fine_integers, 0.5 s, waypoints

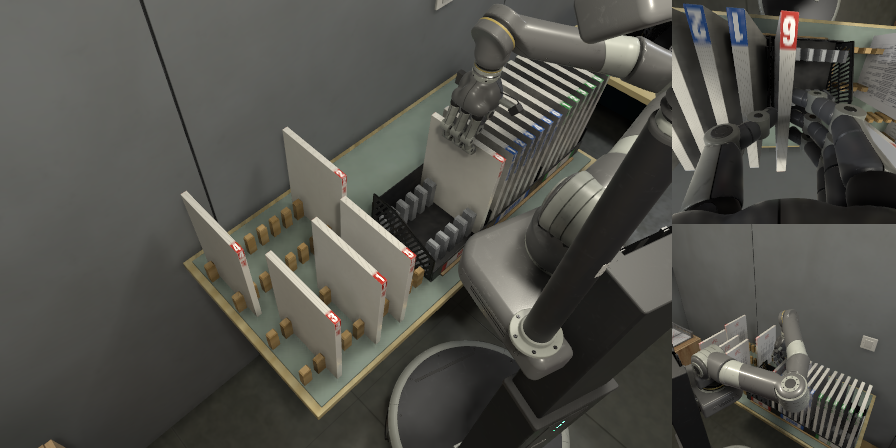R 435 -37 322, -3 7 -100, -30 95 8, 10, tips 0 -19 175, 30 15 178, 0 15 178, -30 15 178. Base. Camera -269 612 1261, 53 -23 -82, -42 -91 -2
43494,-3723,32206,4760,-30877,-1154,1027,0,-1853,17518,3034,1489,17793,0,1504,17789,-3034,1517,17760,0,0,0

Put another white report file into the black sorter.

43407,-3676,31287,4780,-30901,-1169,489,0,-1949,17513,3034,1579,17781,0,1601,17770,-3034,1619,17797,1,-5,0
